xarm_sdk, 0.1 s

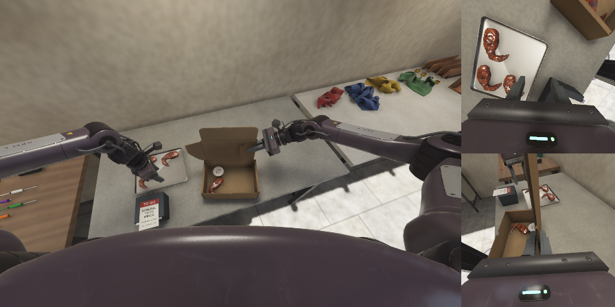R 509 -86 992, -4 87 -50, 100 5 0, 8. L 409 315 942, 8 -12 -99, -83 -56 0, 54. Base. Head 0 57. Camera 125 1 1555, 54 0 -84, 0 -100 0
right.set_servo_cartesian([509.3, -85.8, 991.6, -180.0, -60.0, 92.8])
right.set_gripper_position(59)
left.set_servo_cartesian([408.8, 314.6, 941.6, 179.8, -8.4, -55.9])
left.set_gripper_position(415)
base.move(0.0, 0.0, 0.0)
head.move(-0.1, 57.3)

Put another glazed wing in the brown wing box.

right.set_servo_cartesian([509.6, -85.8, 991.5, -180.0, -60.1, 92.8])
right.set_gripper_position(55)
left.set_servo_cartesian([428.0, 361.1, 920.7, 180.0, -8.0, -58.5])
base.move(0.0, -0.1, 0.0)
head.move(-0.2, 57.3)
